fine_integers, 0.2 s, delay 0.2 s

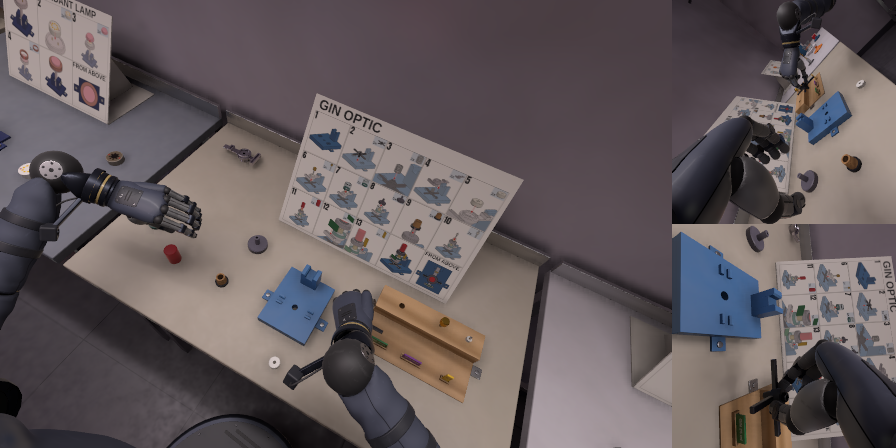R 482 -74 977, 39 -33 -86, 65 76 1, 5, tips 15 33 124, 15 62 125, 7 44 64, -10 41 57, -22 41 52. L 412 330 1030, 37 -32 -88, -21 89 -41, 50, tips 15 -14 124, 21 -79 125, 4 -79 125, -12 -80 122, -28 -82 110. Camera 216 -89 1647, 53 22 -82, 53 -84 12
48219,-7396,97719,9170,24559,-2437,536,1483,3252,12437,1536,6179,12508,664,4397,6396,-981,4119,5732,-2162,4062,5198,41183,33013,102963,-4016,27327,-5410,5027,1523,-1417,12438,2099,-7940,12544,408,-7947,12486,-1244,-8041,12162,-2752,-8167,10959

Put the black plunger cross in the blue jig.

43995,881,96836,9172,24577,-2478,0,1699,5017,11846,1836,4587,11915,659,4442,6334,-1027,4298,5576,-2129,4071,5153,41168,33013,102961,-4013,27324,-5409,5036,1516,-1408,12436,2099,-8022,12559,410,-7875,12518,-1246,-8052,12161,-2751,-8170,10957
